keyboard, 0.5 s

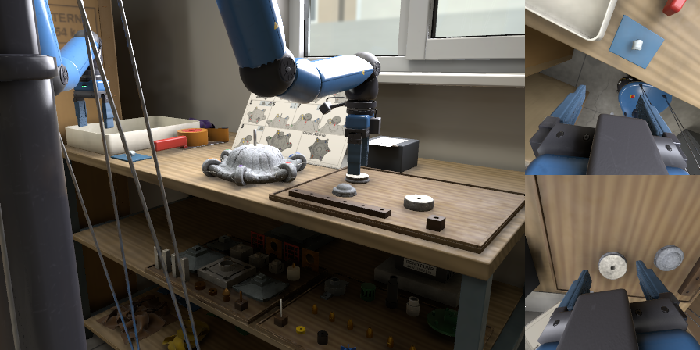R 225 247 1021, 0 100 0, -38 0 -92, 83. L -491 175 1285, 0 100 0, 90 0 -44, 94. Base. Camera 296, 0 25 97, 100 1 0

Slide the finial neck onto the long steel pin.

R> f26 x8
